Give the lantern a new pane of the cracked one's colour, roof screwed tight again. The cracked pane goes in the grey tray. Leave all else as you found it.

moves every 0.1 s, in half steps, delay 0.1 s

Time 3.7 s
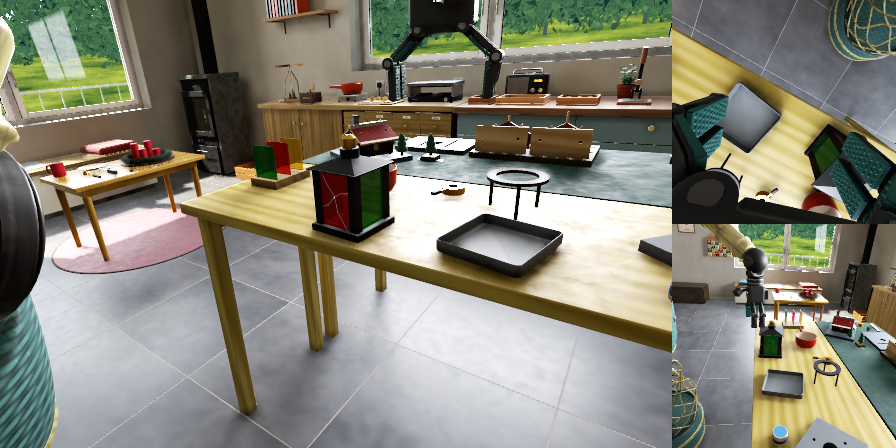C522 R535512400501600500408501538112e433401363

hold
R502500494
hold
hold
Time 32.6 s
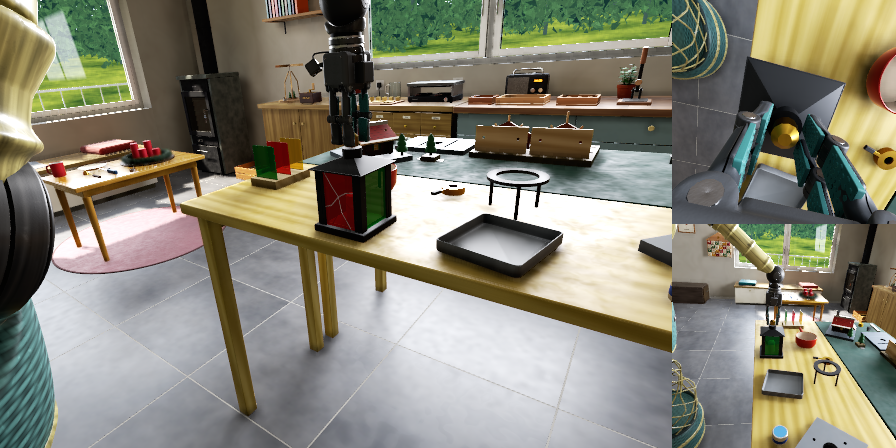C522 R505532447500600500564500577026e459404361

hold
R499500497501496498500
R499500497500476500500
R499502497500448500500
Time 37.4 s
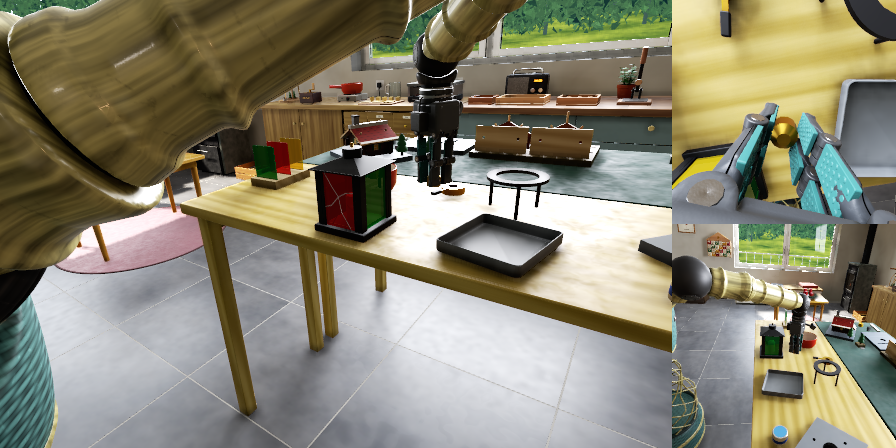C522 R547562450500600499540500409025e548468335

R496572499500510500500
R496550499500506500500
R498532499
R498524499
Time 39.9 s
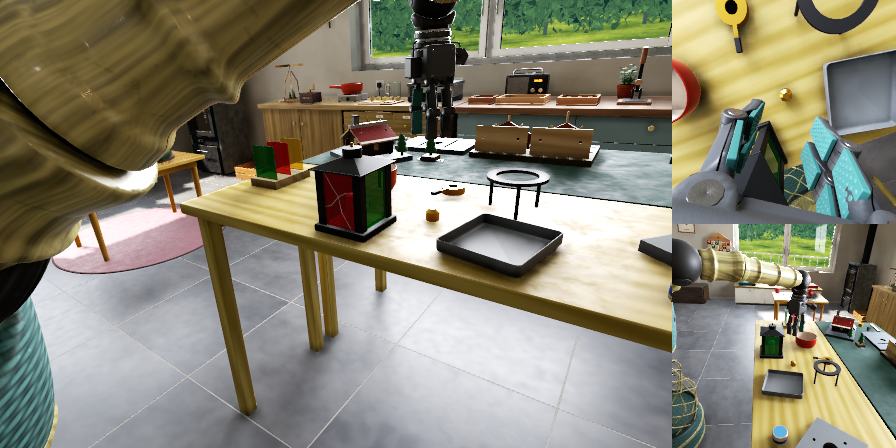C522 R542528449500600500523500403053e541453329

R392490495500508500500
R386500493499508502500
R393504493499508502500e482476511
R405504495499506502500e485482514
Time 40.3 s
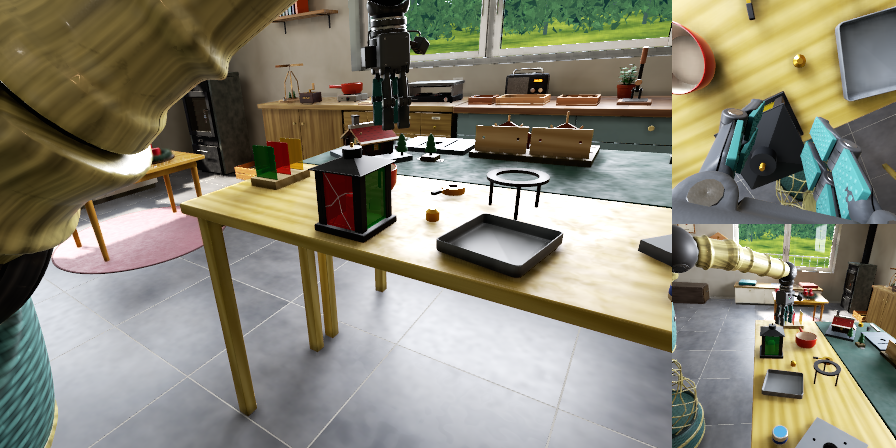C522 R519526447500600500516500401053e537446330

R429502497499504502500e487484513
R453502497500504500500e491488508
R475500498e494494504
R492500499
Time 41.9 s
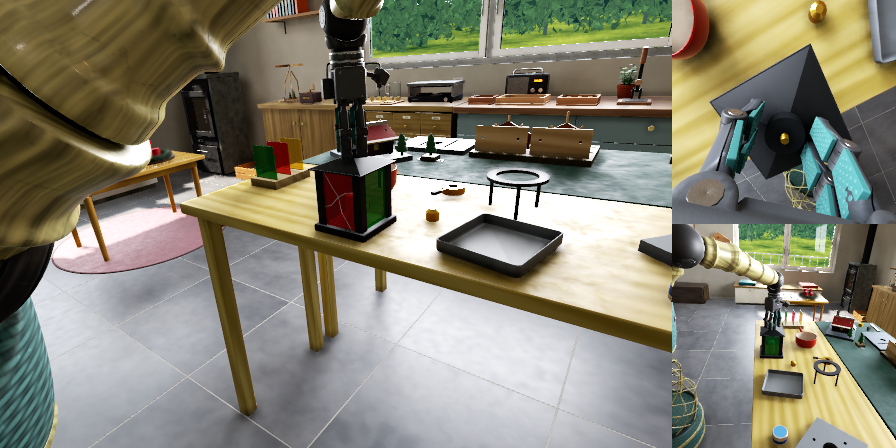C522 R505538447500600500513500401053e535446335

hold
R500500500500500500460
R500500500500500500460
R500500500500500500460
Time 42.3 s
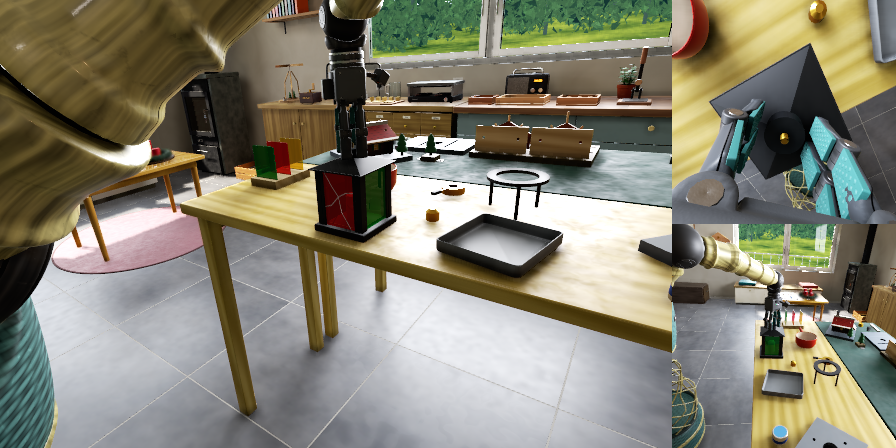C522 R505538447500600500513500401037e535446335

R497500501500500500490
R497496501500500500490
R500478500500500500490e501500492
R500458500e498494487
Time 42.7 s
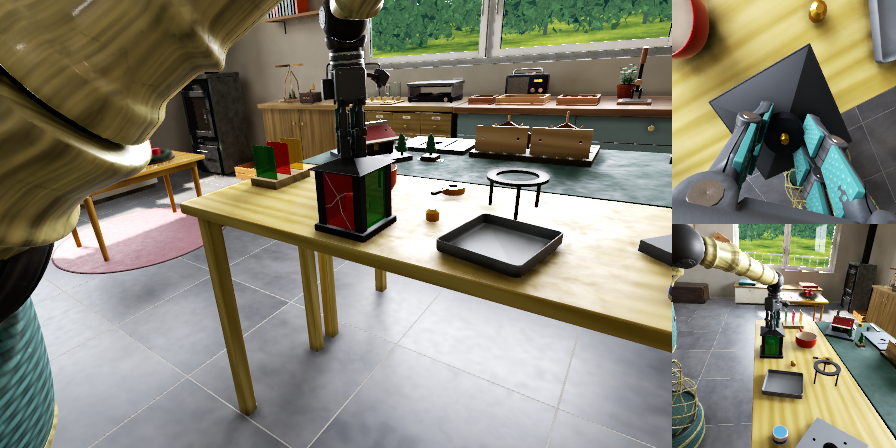C522 R505538447500600500513500401034e535446335

R500442500e494486485
R497434501e489480488
R489438509e485478499
R474448521e480476516
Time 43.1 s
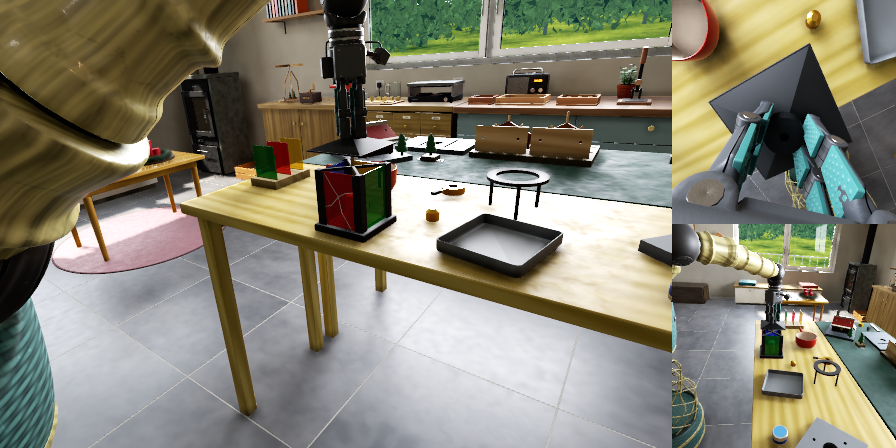C522 R505527447500600500513500401034e534444332

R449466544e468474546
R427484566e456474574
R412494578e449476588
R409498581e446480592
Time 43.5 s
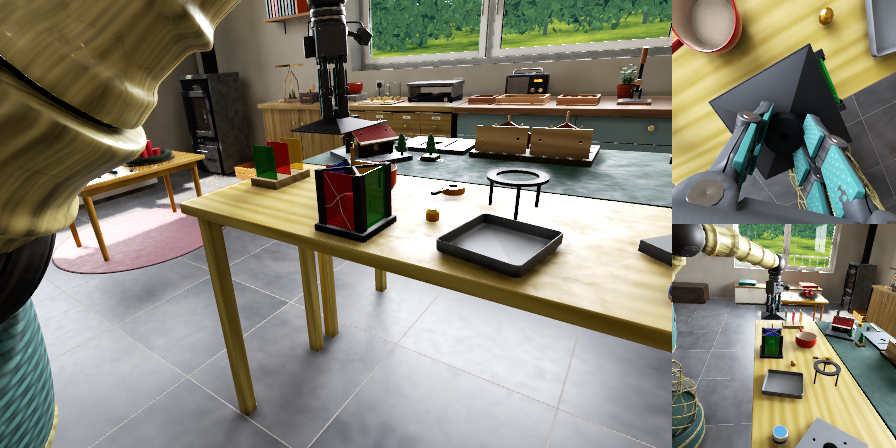C522 R495520455500600500513500401034e527438342

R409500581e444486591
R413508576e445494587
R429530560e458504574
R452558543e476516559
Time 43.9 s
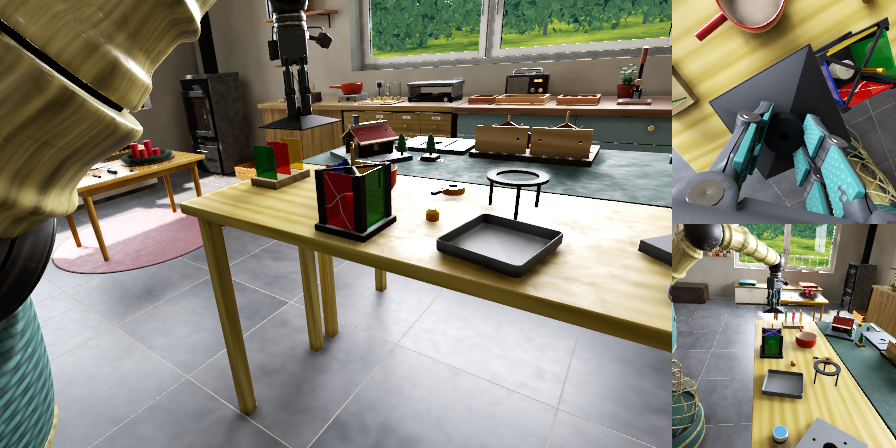C522 R474521474500600499513499401033e513435365

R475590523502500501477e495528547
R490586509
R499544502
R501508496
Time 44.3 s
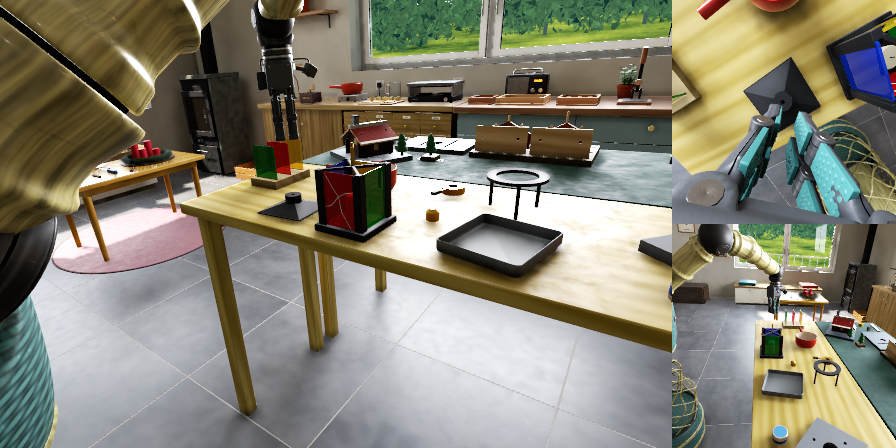C522 R469537478500600499513499401000e512440373

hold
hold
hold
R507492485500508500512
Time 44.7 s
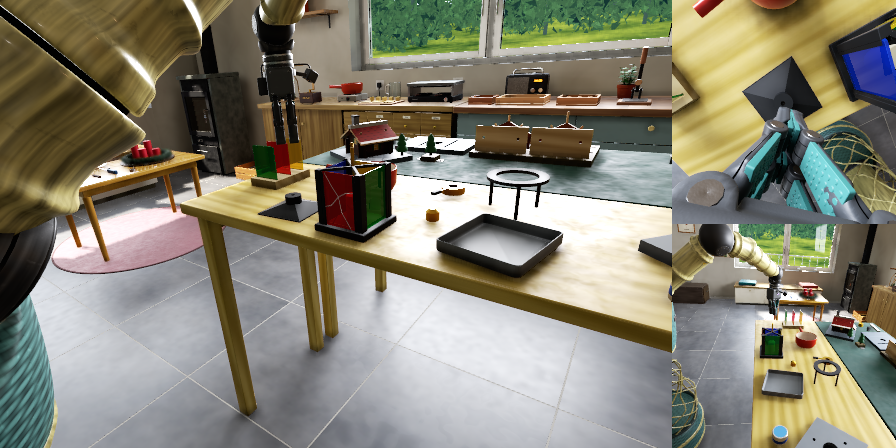C522 R469537478500600500513500401000e512440372

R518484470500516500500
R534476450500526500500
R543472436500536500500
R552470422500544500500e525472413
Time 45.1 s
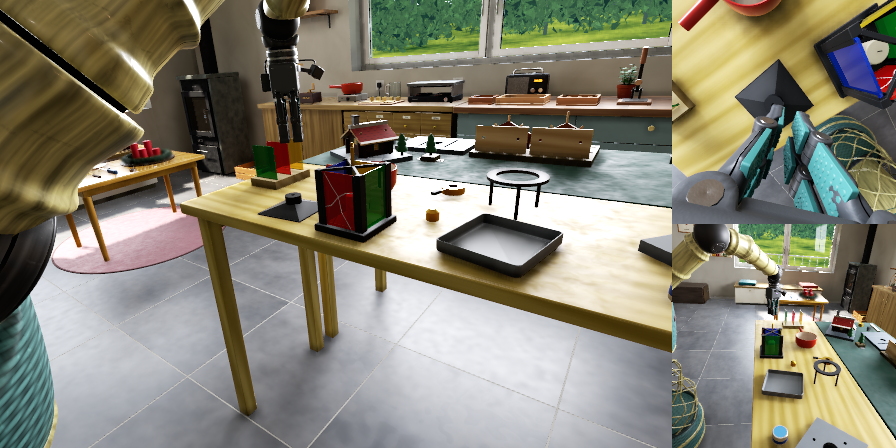C522 R473534472500600500502500400012e514437366

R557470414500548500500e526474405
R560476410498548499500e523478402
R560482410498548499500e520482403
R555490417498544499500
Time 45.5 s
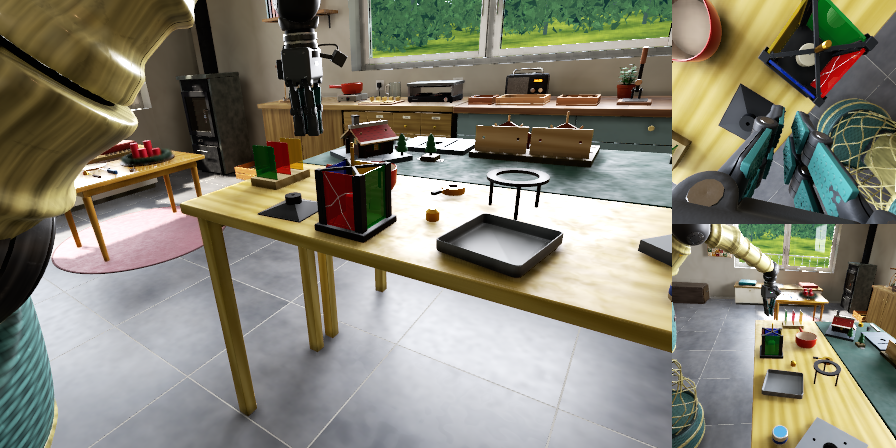C522 R485528455500600501468500405012e520431346

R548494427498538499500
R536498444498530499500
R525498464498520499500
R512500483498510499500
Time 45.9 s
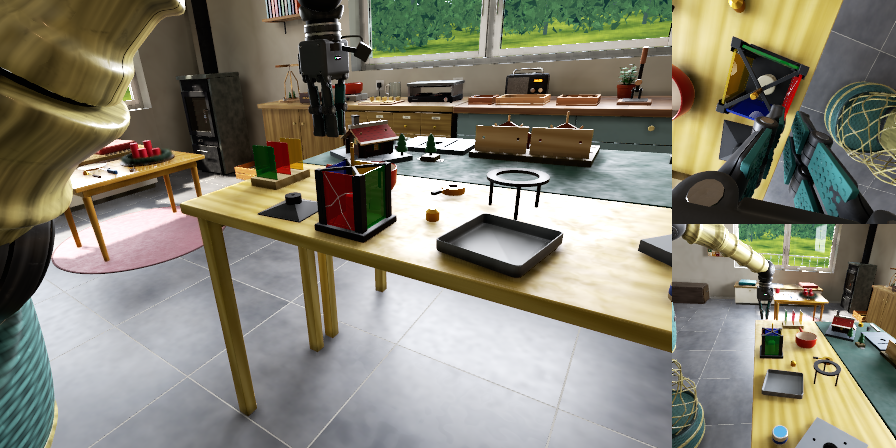C522 R496527438499600501441500419012e523429327

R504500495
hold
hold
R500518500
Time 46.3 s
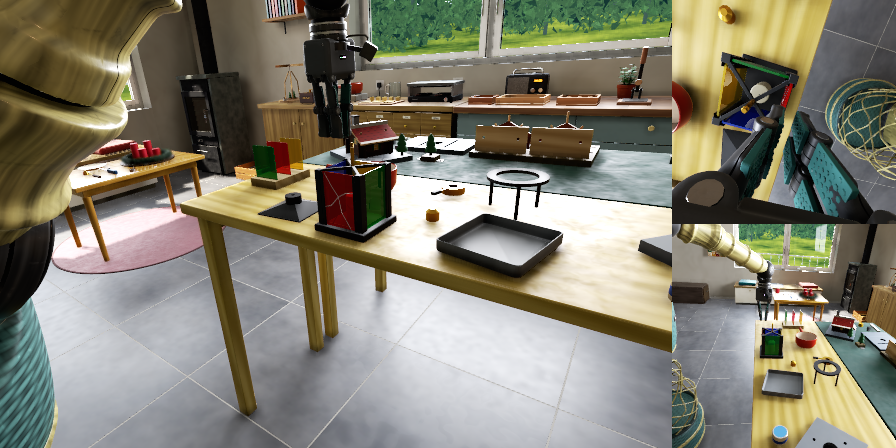C522 R498527437500600500439500421012e523429326

R500536500e508510513
R499546502e509514516
R500548500e509512516
R498548499e507512517
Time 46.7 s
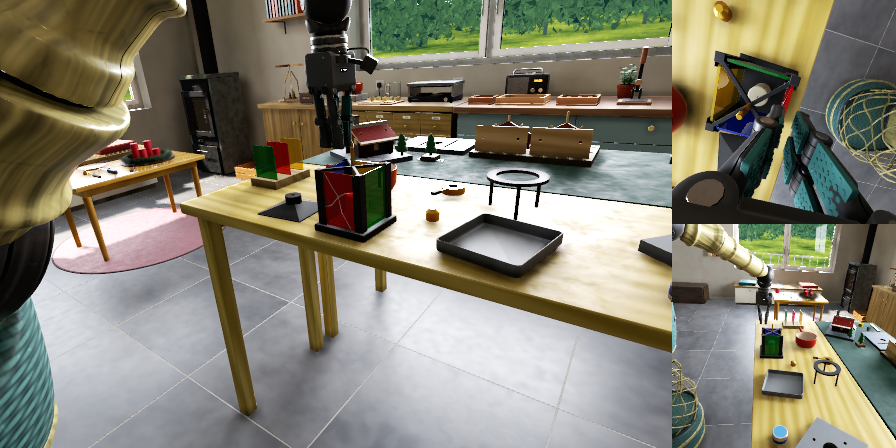C522 R498533437500600500439500421012e524430328

R500546500e507510517
R500542500e506510515
R498538499e506510515
R498534499e504510514
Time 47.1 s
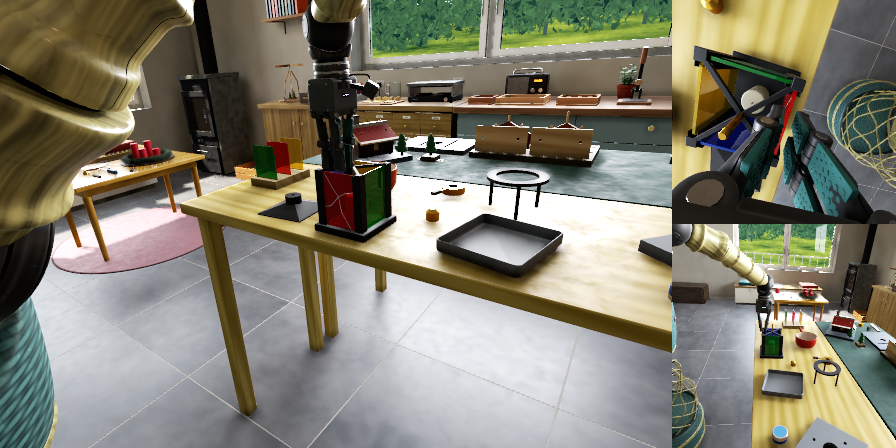C522 R498543437500600500439500421012e526433332

R500528500e504508512
R500518500e504506508
hold
hold
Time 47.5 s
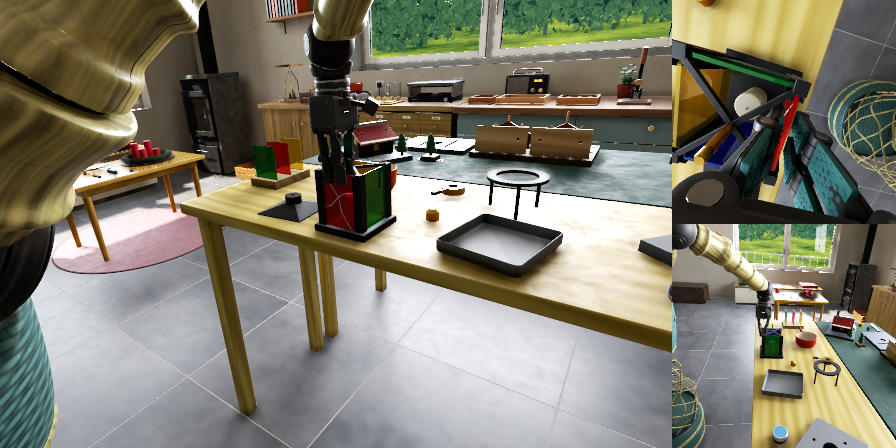C522 R498549437500600500439500421012e526435335

hold
hold
R500500500500502500488
hold
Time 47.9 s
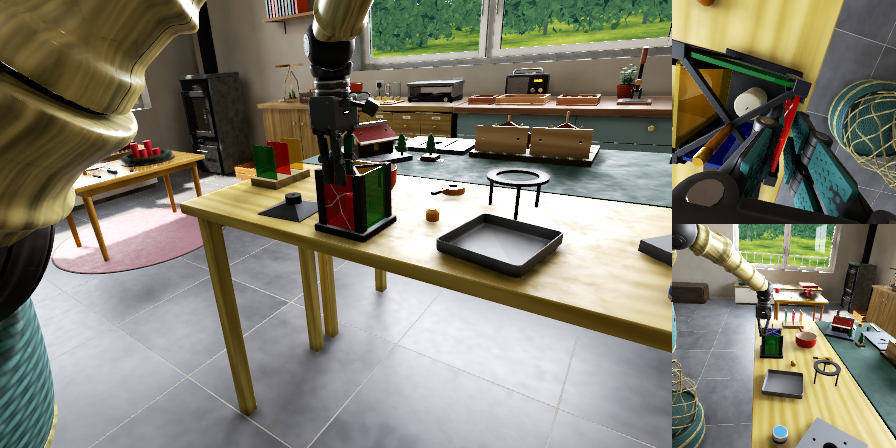C522 R498549437500600500439500421012e527435335

hold
hold
R498496499
R498478499
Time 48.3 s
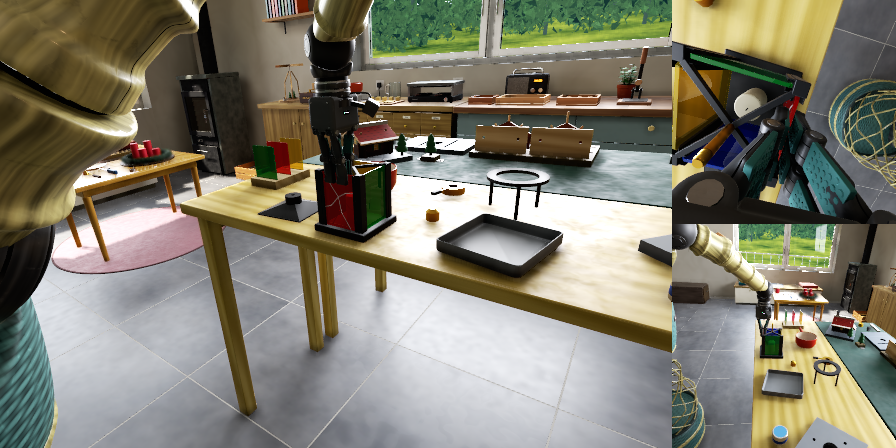C522 R498550437500600500438500421003e526434335

R497458501
R499438502
R500424500e493484472
R500418500e493486470
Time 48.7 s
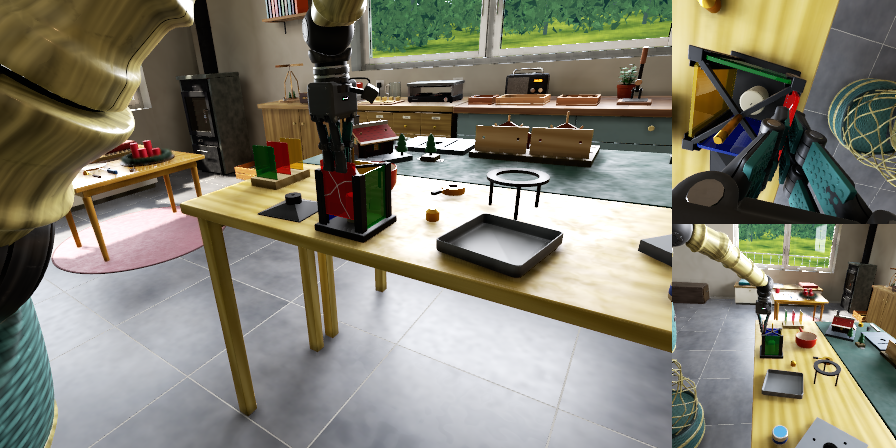C522 R498539437500600500439500421003e525431330

R500418500e488484473
R499420502e487482477
R497418501e484480478
R499410502e484480478
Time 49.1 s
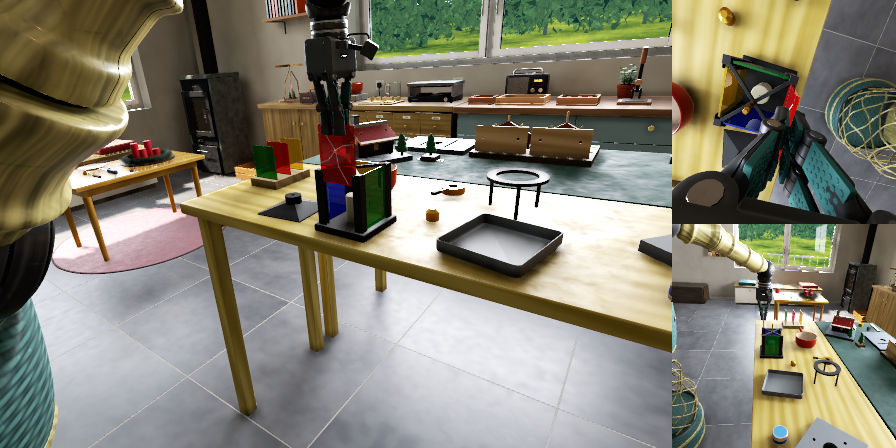C522 R498522437499600500439500421003e522428324

R502402501e482480477
R514412496501500498500e487484475
R530430491504500495500e496492467
R563460481506502494500e512508453
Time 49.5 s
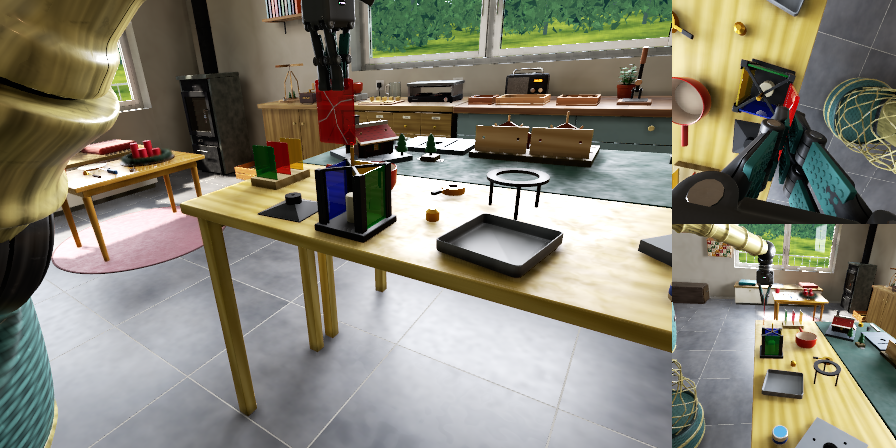C522 R499504437500600500439500421003e520425320

R591484474511504491500e522520442
R608498469515506488500e529528434
R613502466513506486500e531532432
R613512466513506486500
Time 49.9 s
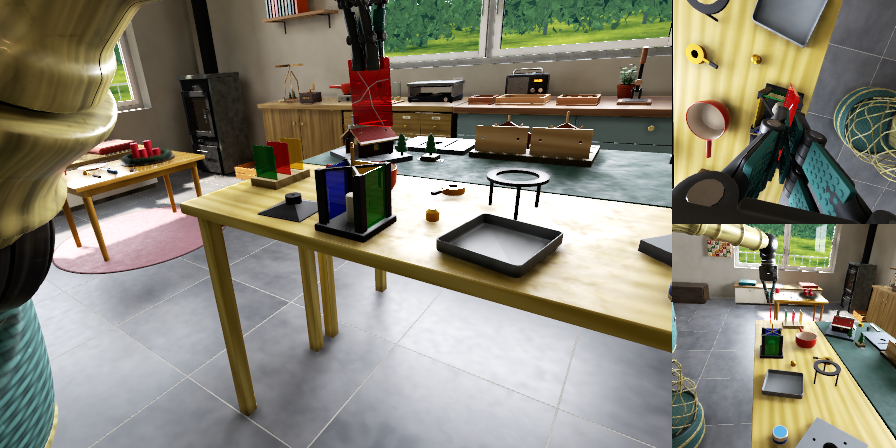C522 R520499431507599509436512424003e526430304

R610528469515506486500
R598554472515506486500e531546445
R589572475514506484500e537558451
R579586478514506484500e546572457
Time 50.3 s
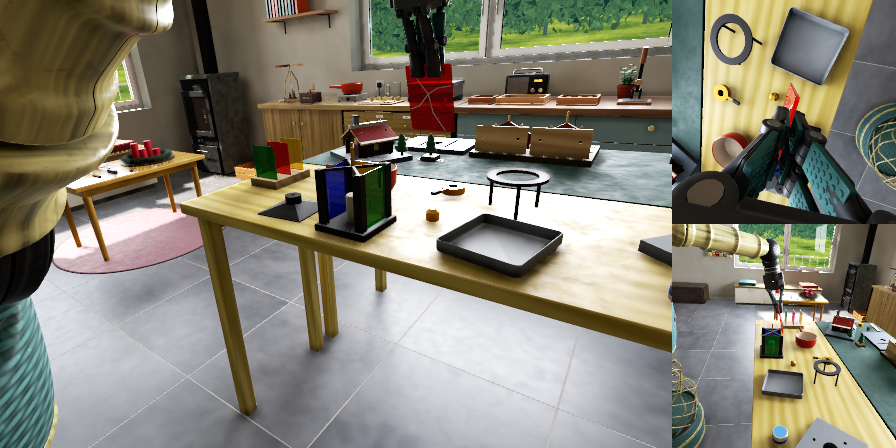C522 R541505425516597518435524428003e532437295

R570596479513506486500e552586458
R566600480513506486500e551594460
R565600482513506486500e547598461
R561592483513504487500e542598463
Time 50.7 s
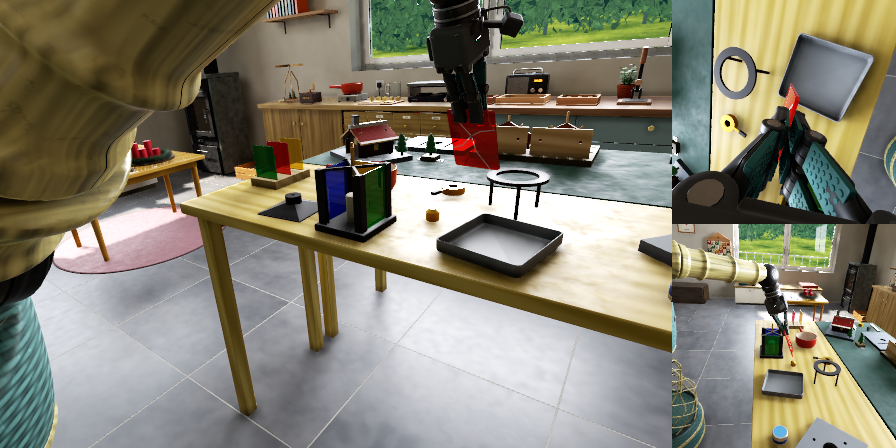C522 R559527420528592528435539435003e545460284

R554584484512504489500e535594465
R540564488510504491500e525576475
R526544492507502492500e517554482
R511520498e508526490
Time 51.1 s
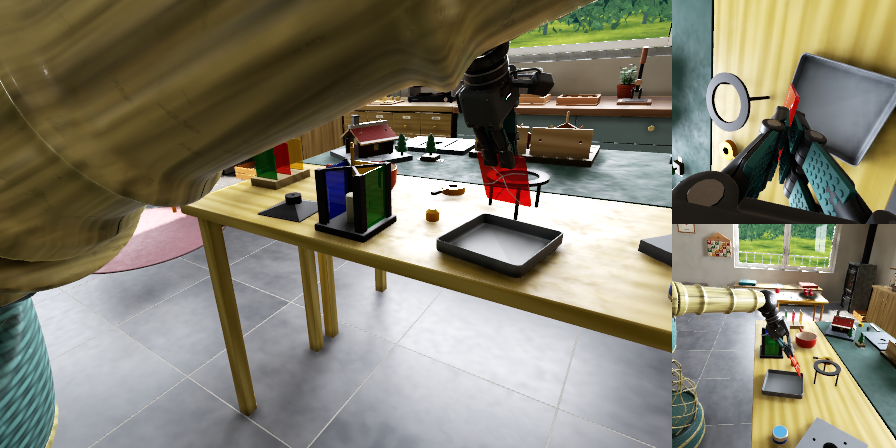C522 R570543417535587534437549440003e550476278

Re503508499
hold
hold
R501516492500504500500e505520497
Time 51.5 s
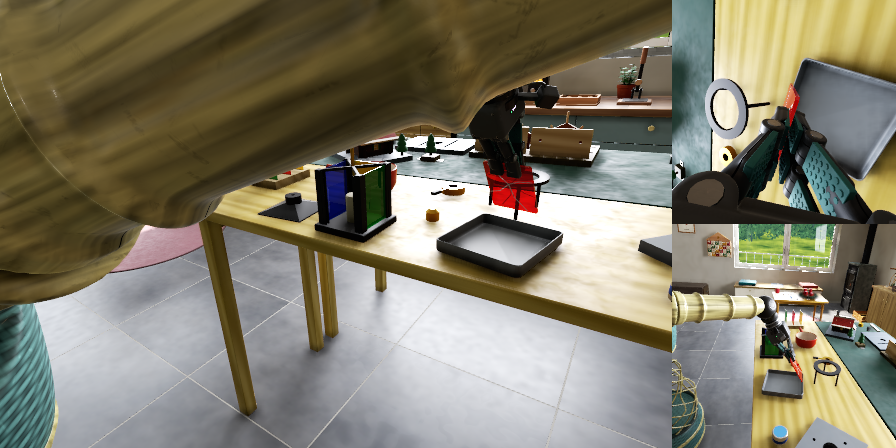C522 R571545417536587535437550440003e551477278

R505534485500508500500e510538491
R504546487e514556490
R500544494e515562492
R496534499e513552494
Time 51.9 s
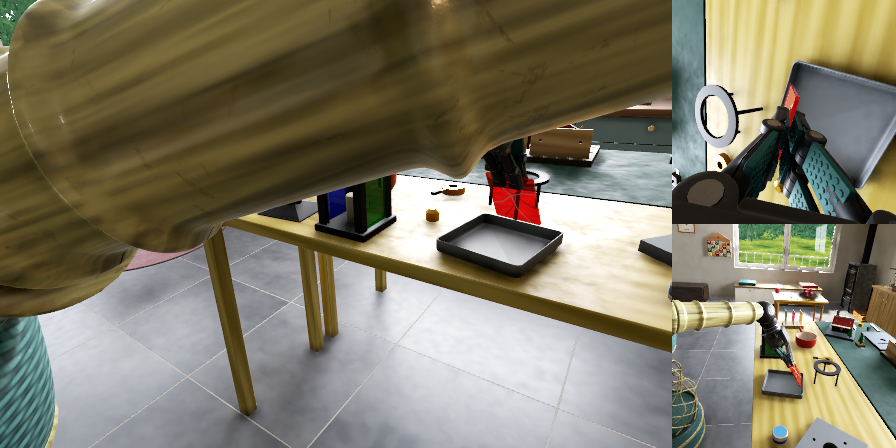C522 R572552415537587533435550442003e553488276

R497522501e509536499
R497510501
hold
hold
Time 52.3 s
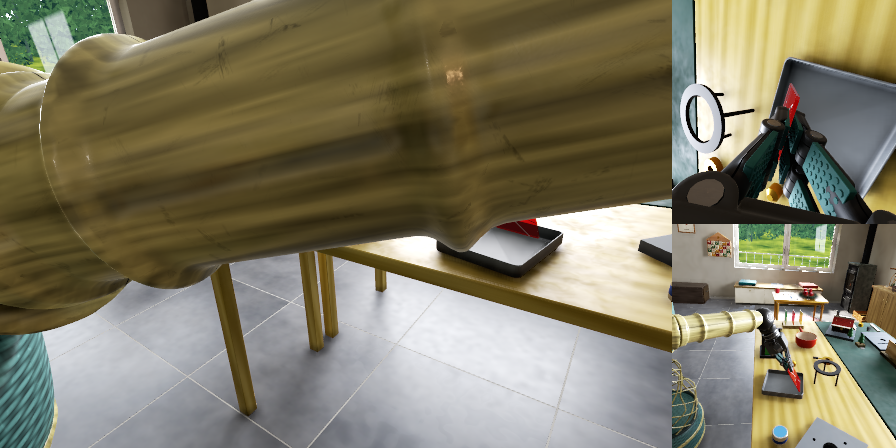C522 R572556415538586534436551443003e555493276

hold
R500502500499500502530
hold
hold
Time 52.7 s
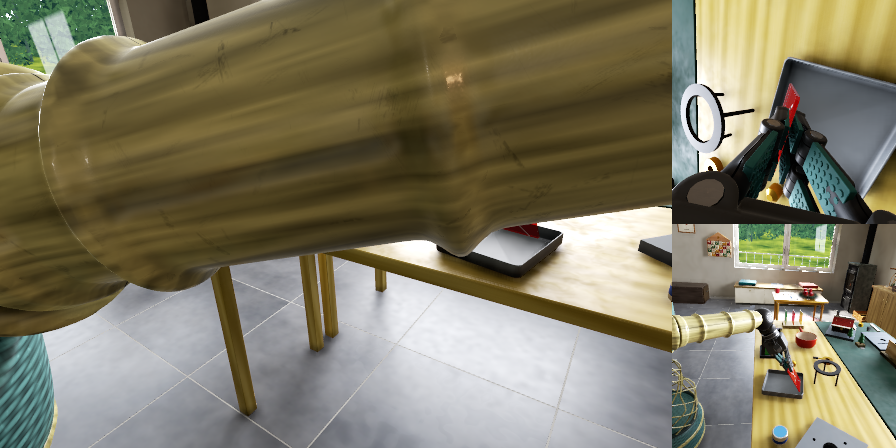C522 R572556415538586534435551443009e555493276

hold
R494504498e501510496
R490516492e504538493
R485528489e507564485
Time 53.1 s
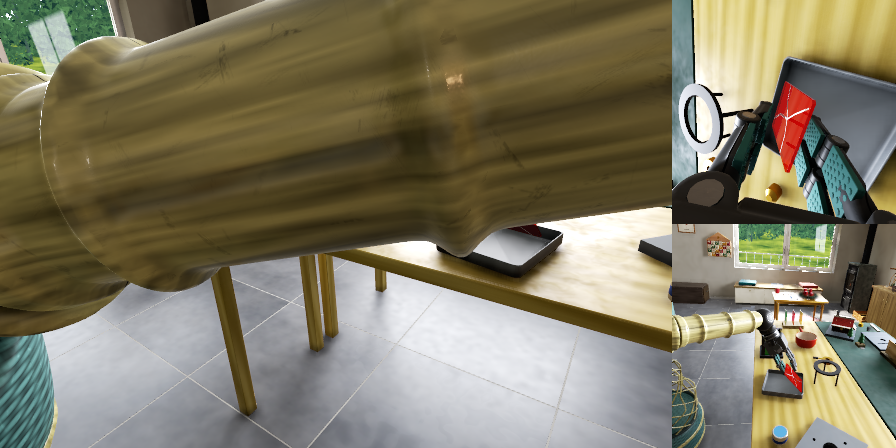C522 R571557415537587533435550443036e555494276

R482534483e505572485
R480534485e503564486
R482534485e501554485
R485534489e500542487
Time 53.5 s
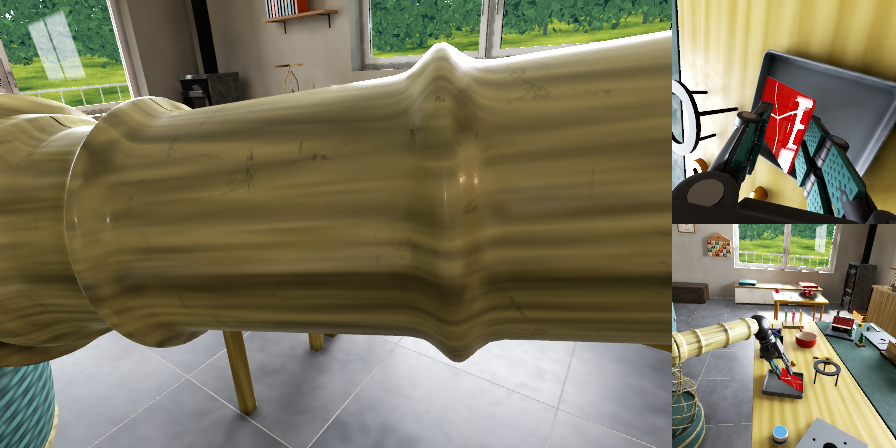C522 R568565411537587533435550443036e556510272

R489532490e499532491
R488524492e499522491
R486514491e499520491
R485506489
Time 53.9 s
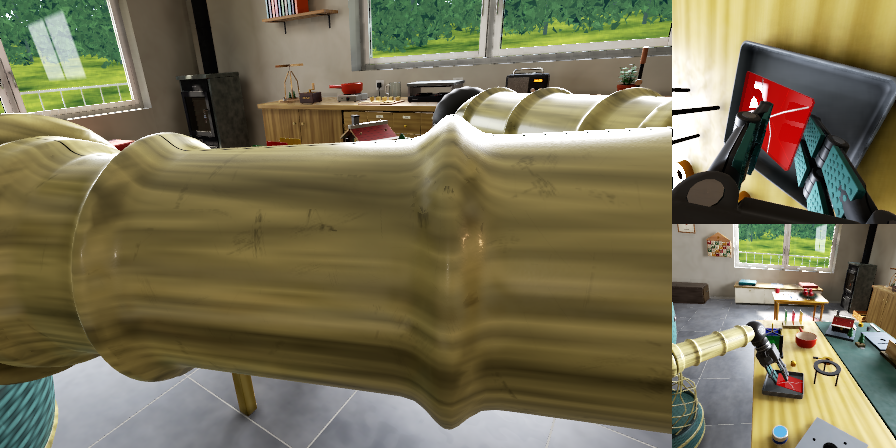C522 R566571409537587533435550443036e556515270

R484500486
R487498489
hold
hold
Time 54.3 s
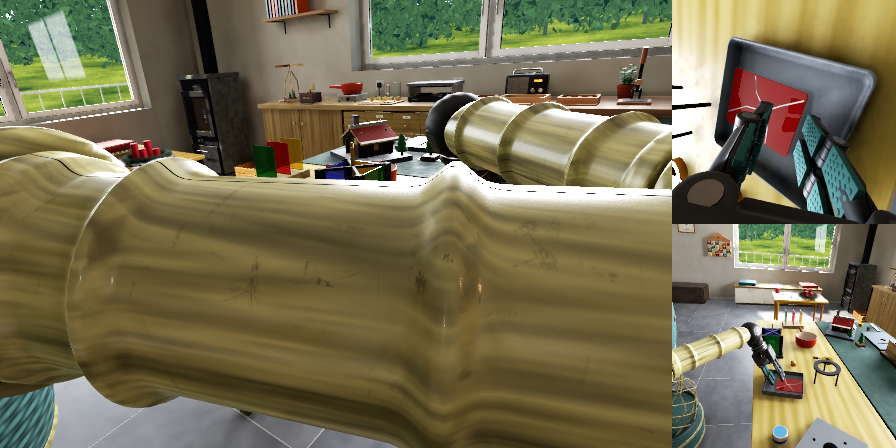C522 R562571406537587534435550443036e555520267

hold
hold
R498478499
R498454499
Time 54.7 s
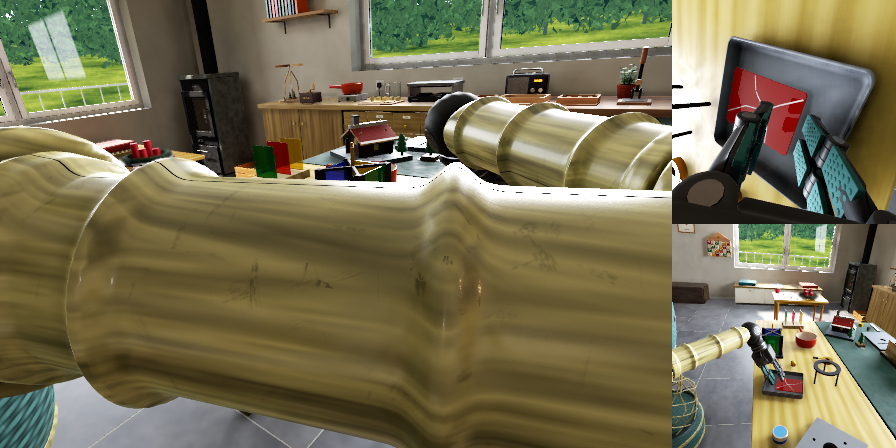C522 R563571406537587533435550442036e555520267

R498424499497500501500
R497402501497498503500
R492386510494496504500e508448522
R485382518494496506500e507430534
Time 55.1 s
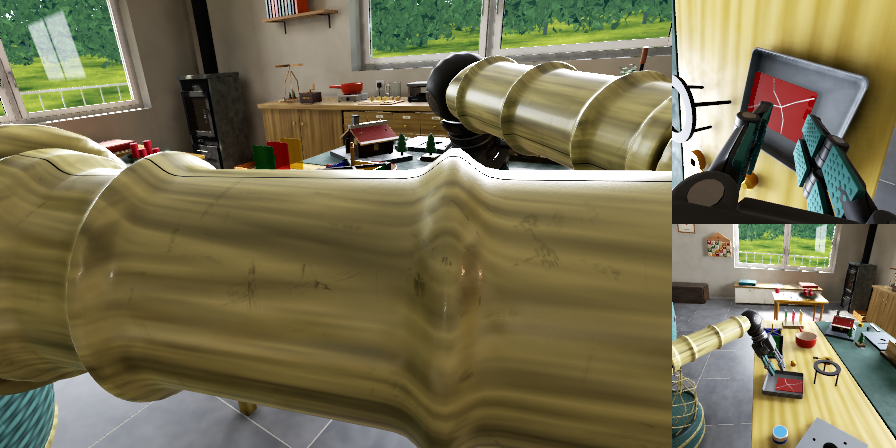C522 R562557406536587533435548441036e555517268

R472386533491496508500e508410551
R461392548491496508500e504390563
R449414565491496508500
R438430578493494508500
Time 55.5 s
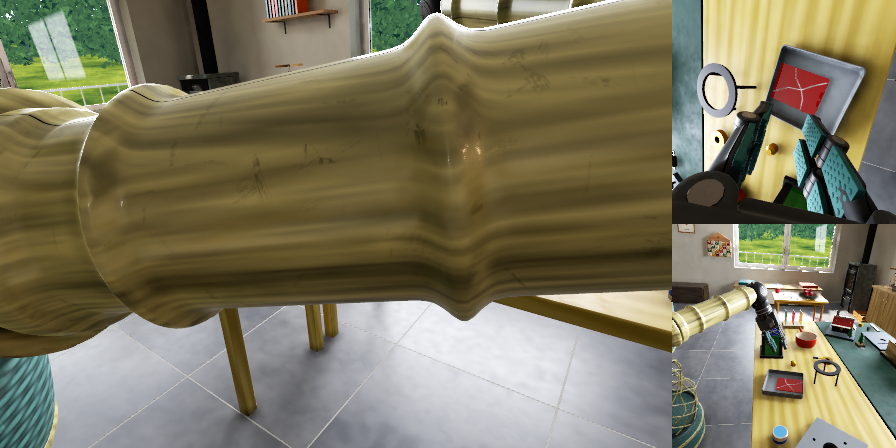C522 R556531415529591528434541436036e556492283

R430454588494494506500
R427474591494496506500
R428488590496496507500e480424603
R431496586496496507500e476434597
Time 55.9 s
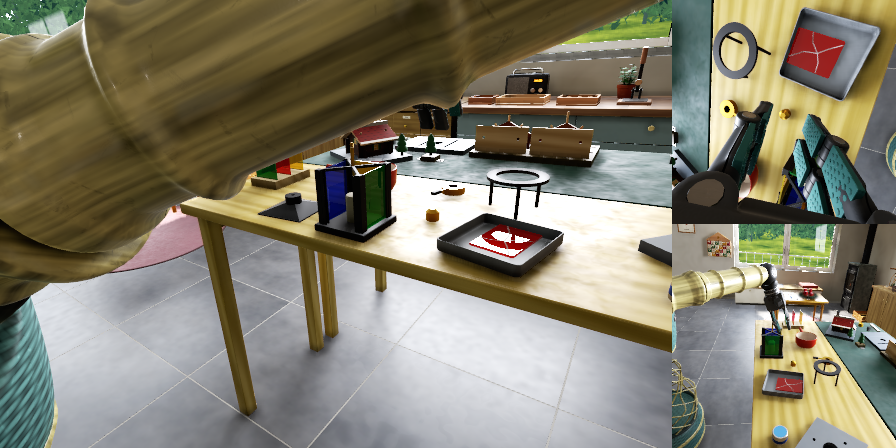C522 R542522431525594524435535432036e553474299

R431500586496496505500e468432601
R427500591496498505500e464438606
R423500596496496505500e462452612
R423502596496496507500e462464612
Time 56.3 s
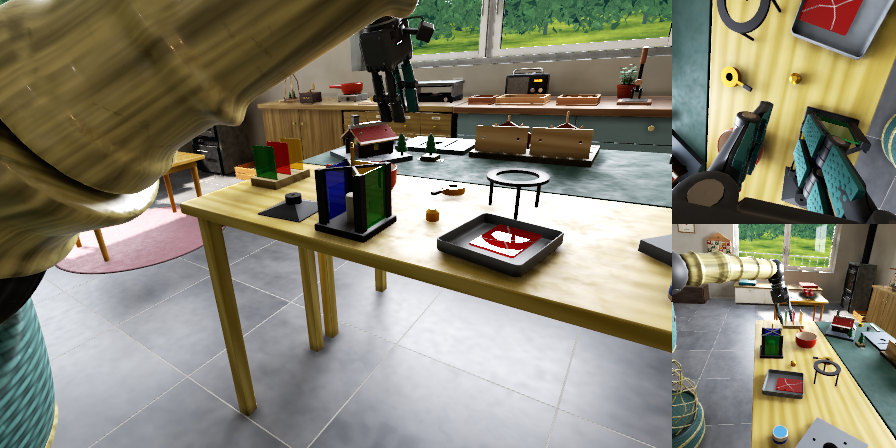C522 R524521452520596520435528429036e544457328

R426502595496496507500e458472611
R426502595496496505500e454478611
R423500596496496505500e452486611
R425498597496496505500e448490609
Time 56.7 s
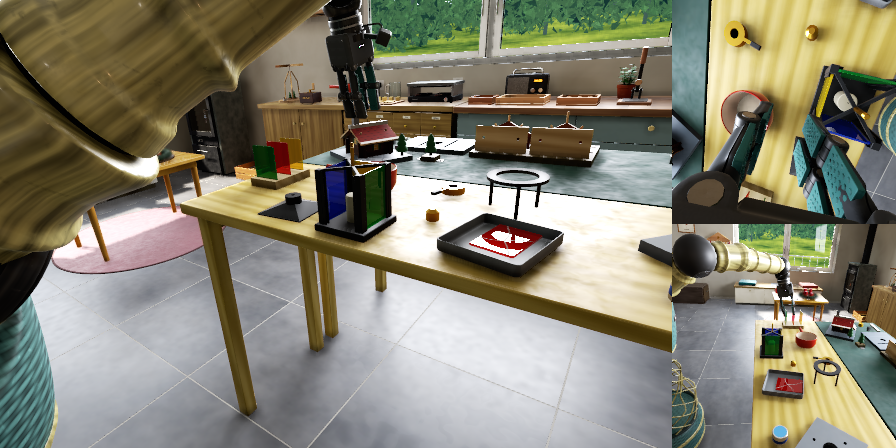C522 R508522473515597517436523426036e533451352

R425500597496496505500e445496608
R426502595494498504500e441504605
R426502595494498504500e438508603
R425500597496496505500e434514602
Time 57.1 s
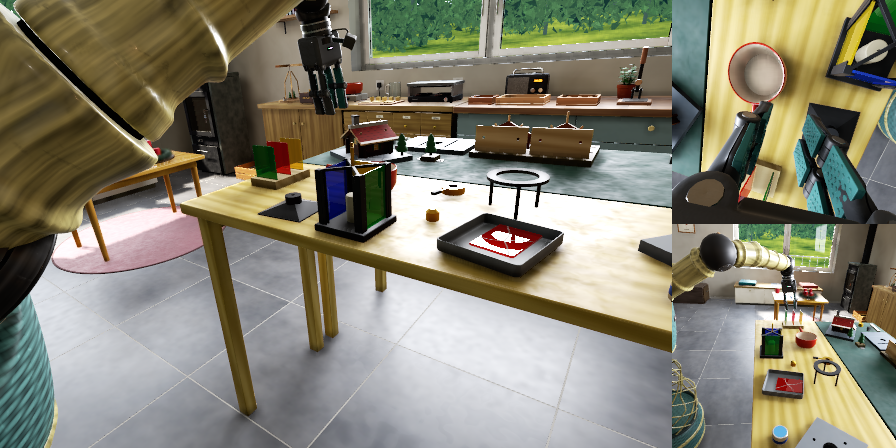C522 R491522493511599512437516424036e520451375

R425500597496496505500e429518598
R428500596496496505500e424524599
R428500596496496505500e419528597
R425500597496496505500e412534597
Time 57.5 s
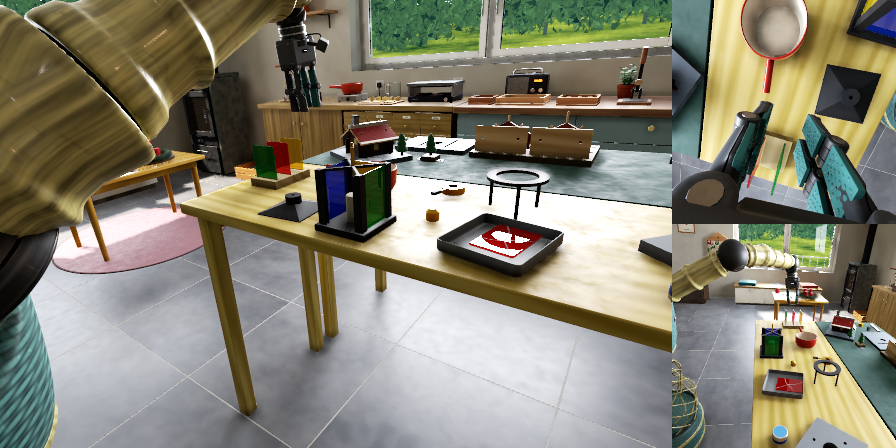C522 R474522514506599508439510421036e503456397

R425502597494498504500e402542598
R425504597494498504500e391552596
R433520587495496503500e397562586
R446540573495496503500
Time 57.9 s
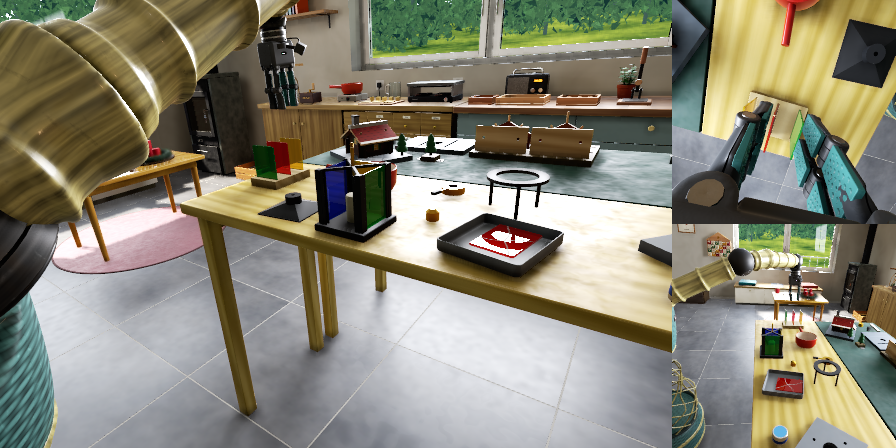C522 R459522532502600503440504420036e485464413

R467550548497496503500
R485548525499498502500
R500528506500500500500
R504510499500500500500
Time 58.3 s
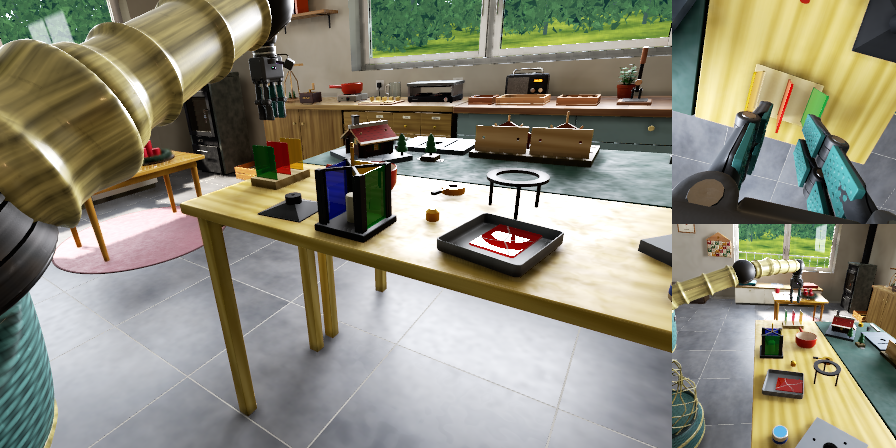C522 R450531543500600500443500418036e471476424

hold
R500500500
hold
hold
hold
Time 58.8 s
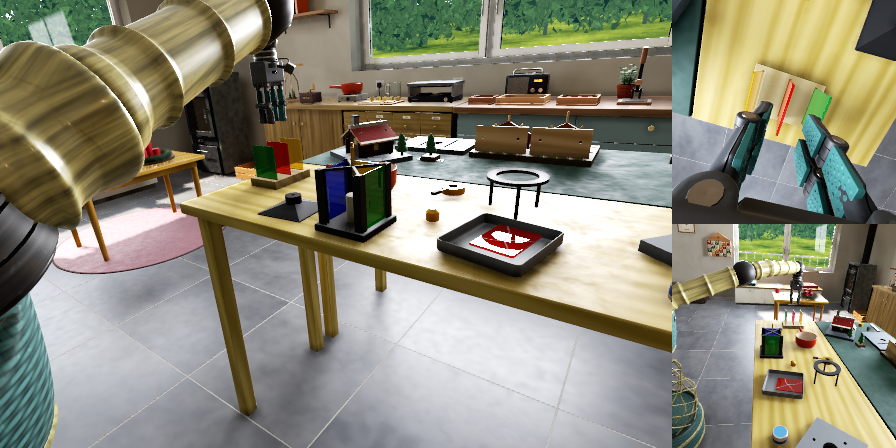C522 R450533543500600500443500418036e471477424

R503498499
hold
hold
hold
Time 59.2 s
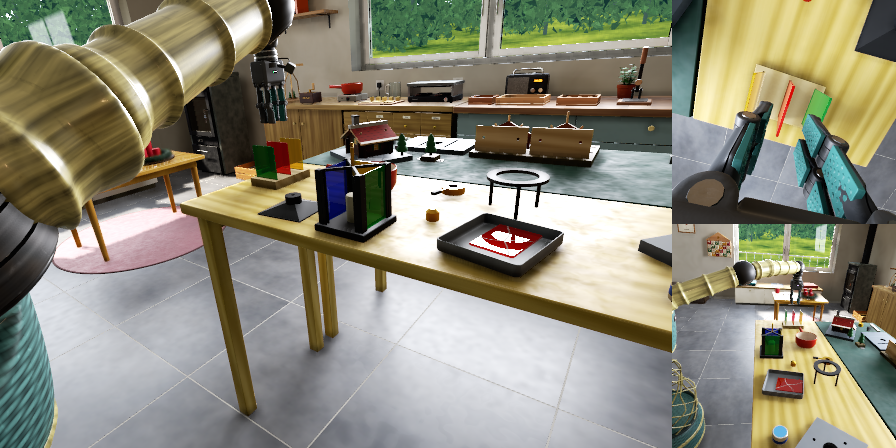C522 R451533543500600500443500418036e471477424

R501520498500502500488
R501542498
R501556498500502500500
R500556500500502500500
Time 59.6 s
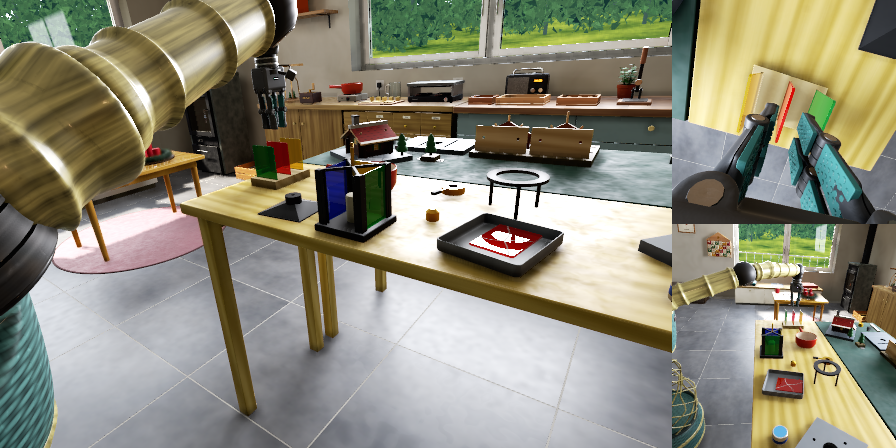C522 R451538543500600500442500419024e472478424

R498550499e511524504
R498542499e512522502
R500536500
R501530498
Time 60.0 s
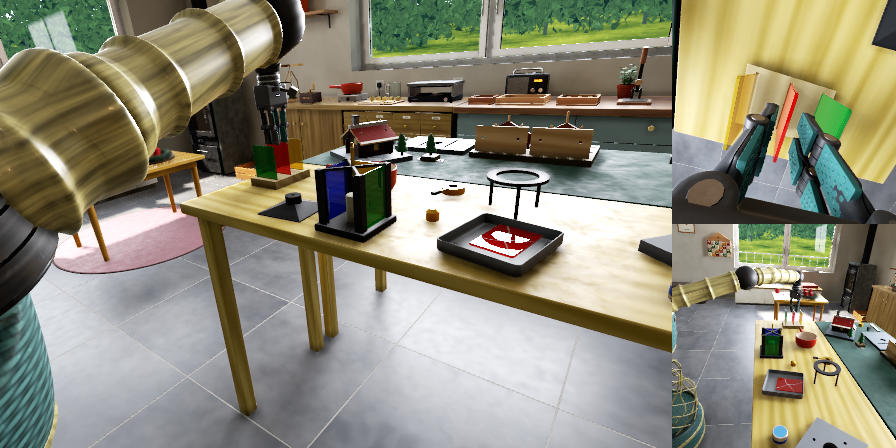C522 R451550543500600500441500419024e475483425

R498518499
R500504500
R500498500
hold
